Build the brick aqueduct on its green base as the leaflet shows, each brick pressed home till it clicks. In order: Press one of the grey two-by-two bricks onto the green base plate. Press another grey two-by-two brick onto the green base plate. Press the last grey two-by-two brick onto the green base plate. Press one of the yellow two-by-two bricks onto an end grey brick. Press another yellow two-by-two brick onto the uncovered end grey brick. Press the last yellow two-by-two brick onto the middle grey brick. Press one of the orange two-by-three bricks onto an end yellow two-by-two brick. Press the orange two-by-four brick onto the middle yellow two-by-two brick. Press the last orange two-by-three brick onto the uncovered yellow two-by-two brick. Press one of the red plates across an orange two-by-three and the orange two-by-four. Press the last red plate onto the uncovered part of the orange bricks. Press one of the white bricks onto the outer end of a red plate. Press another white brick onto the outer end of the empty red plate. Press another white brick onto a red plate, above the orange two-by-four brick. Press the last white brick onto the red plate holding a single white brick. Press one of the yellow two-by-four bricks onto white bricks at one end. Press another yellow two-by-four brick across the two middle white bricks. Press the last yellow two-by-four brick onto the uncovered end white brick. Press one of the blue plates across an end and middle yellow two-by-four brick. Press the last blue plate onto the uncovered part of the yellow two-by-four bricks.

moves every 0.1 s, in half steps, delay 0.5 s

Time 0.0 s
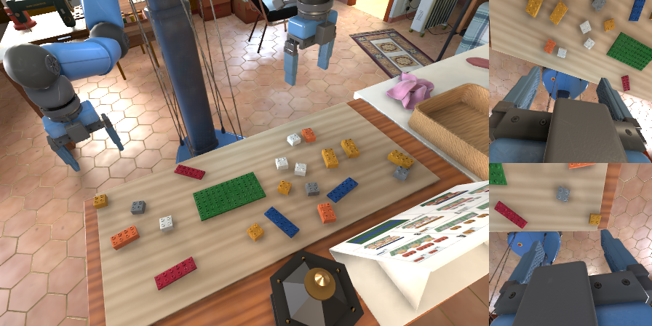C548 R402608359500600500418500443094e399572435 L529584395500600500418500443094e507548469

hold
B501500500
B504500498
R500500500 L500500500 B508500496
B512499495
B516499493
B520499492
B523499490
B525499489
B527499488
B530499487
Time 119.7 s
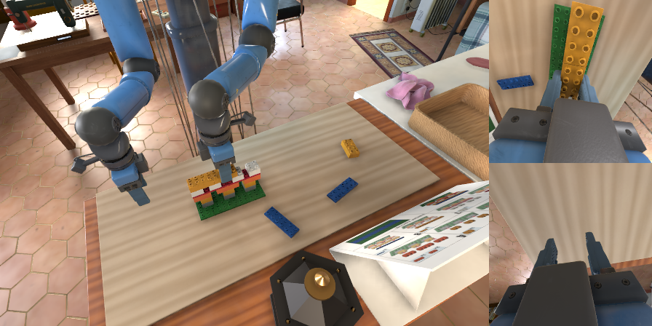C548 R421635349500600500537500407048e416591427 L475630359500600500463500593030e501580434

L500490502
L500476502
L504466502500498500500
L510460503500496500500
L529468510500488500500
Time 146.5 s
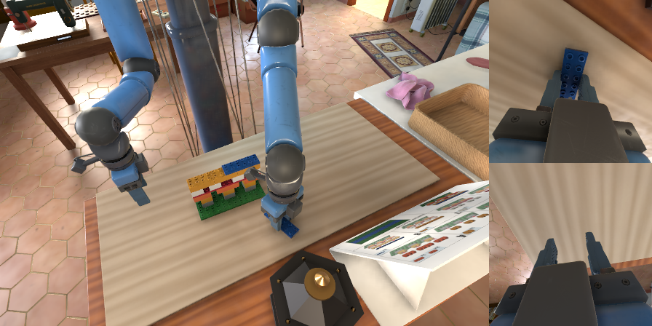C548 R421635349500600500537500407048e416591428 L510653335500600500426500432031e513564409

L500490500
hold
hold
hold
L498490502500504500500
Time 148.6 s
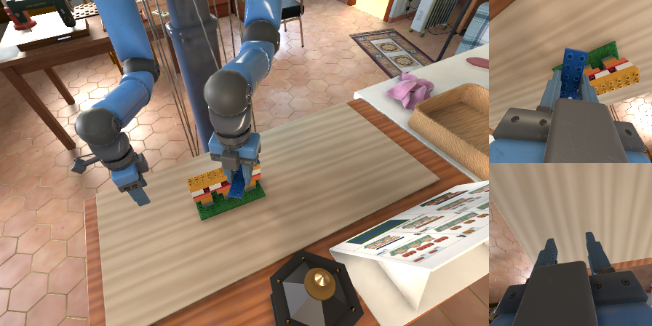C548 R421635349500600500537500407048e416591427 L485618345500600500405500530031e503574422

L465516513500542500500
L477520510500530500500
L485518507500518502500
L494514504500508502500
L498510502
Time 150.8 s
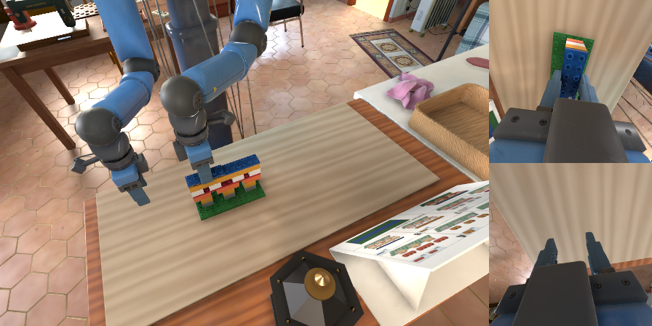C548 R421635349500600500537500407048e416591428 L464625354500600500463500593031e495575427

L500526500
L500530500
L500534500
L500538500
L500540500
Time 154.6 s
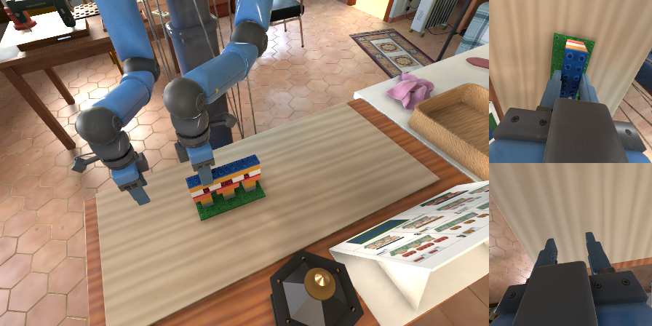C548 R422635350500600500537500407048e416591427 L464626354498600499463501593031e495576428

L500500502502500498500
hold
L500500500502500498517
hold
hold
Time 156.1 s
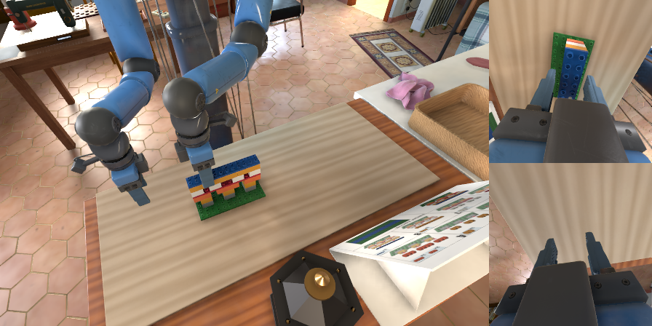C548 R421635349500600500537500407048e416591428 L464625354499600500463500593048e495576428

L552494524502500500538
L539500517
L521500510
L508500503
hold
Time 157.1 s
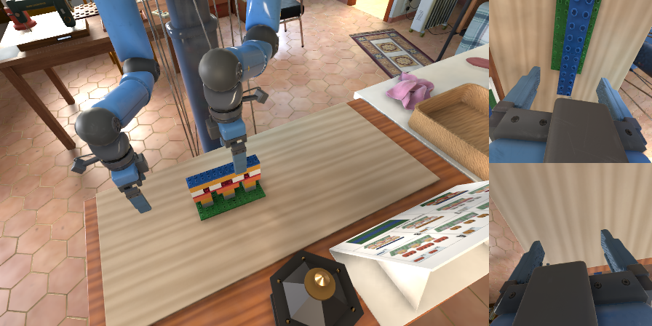C548 R421635349500600500537500407094e416591428 L482617362500600500463500593094e504582436

L519500508
L545504518
L574510530
R502498500 L603518540
L619520545
L617518547
L605514542
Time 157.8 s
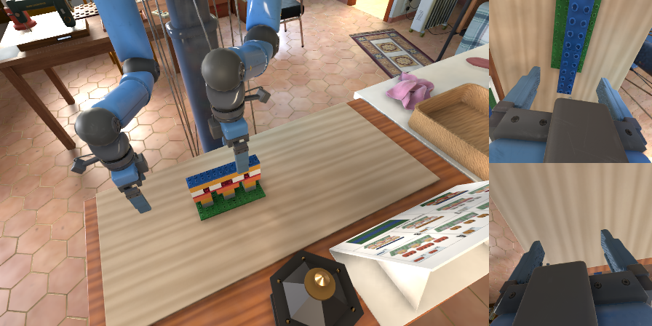C548 R421635349500600500537500407094e416591428 L484618363500600500463500593094e504582437

L582512532
L558510523
L535508513
L516508505
hold
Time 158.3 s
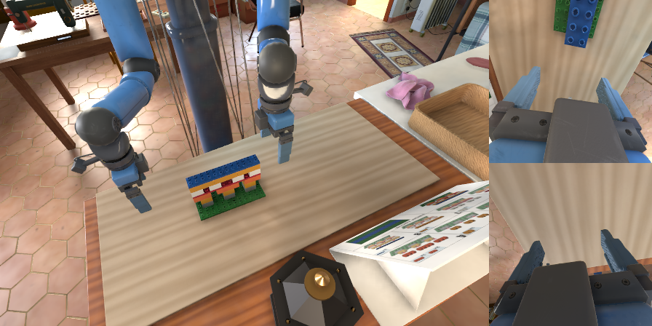C548 R422635349500600500537500407094e416591427 L511622374499600500463500593094e514588450

hold
L500498500
hold
L500500500
hold
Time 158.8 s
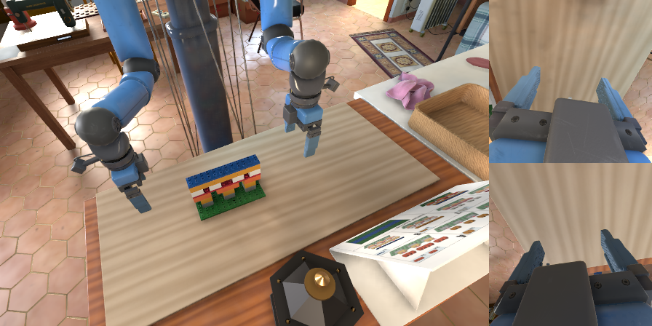C548 R422635349500600500537500407094e416591427 L526625379499600500463500593094e517589455

hold
hold
hold
hold
hold
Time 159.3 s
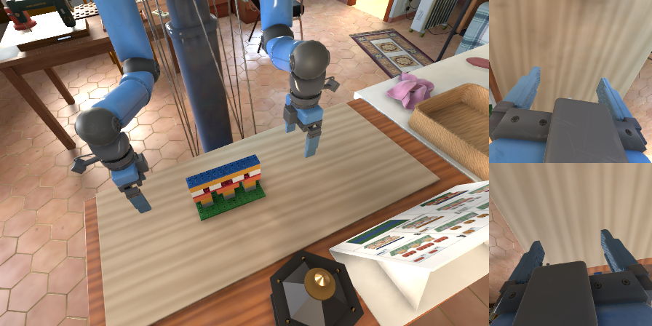C548 R422635349500600500537500407094e416591427 L526625379500600500463500593094e517589455

hold
hold
hold
hold
hold
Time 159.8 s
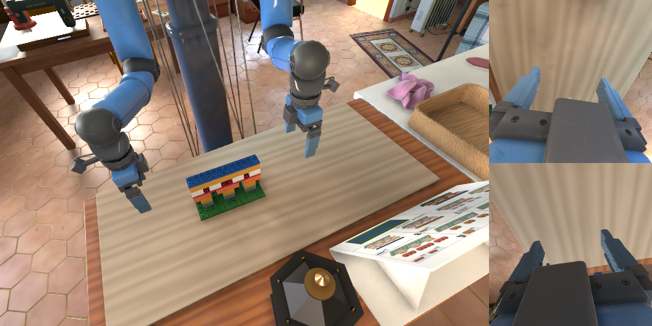C548 R422635349500600500537500407094e416591427 L526625379500600500463500593094e517589455

done
